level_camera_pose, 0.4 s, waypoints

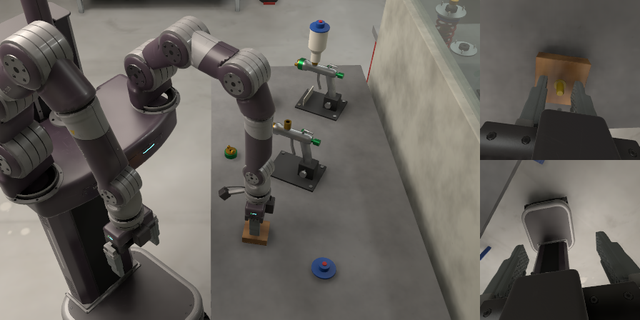R -218 935 643, 0 100 0, -62 0 -78, 94. L 56 1139 880, 1 100 -1, -21 -1 -98, 34. Base. Camera 1179, 1 71 71, 100 -1 0
R446734411500600500438500422094 L514785470501600499479499402034 B500500500

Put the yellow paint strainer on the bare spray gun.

L514785470501600499479499402006
